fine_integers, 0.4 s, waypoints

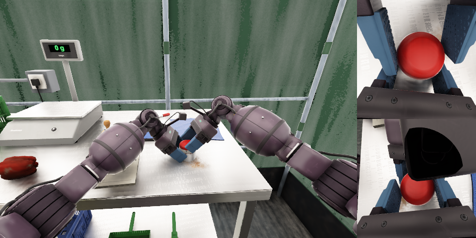R 787 -73 63, -8 69 -72, 99 12 0, 61. L 790 -51 22, -13 -72 -69, -98 18 0, 61. Camera 294 -6 365, 92 -6 -39, -6 -100 0
78722,-7345,6295,-16539,-18586,-6631,6076,79041,-5129,2219,15525,-18721,6749,6089

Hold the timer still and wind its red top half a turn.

78636,-7404,6306,-19626,-16165,-7867,5245,79077,-5132,2137,15601,-18659,6793,5598
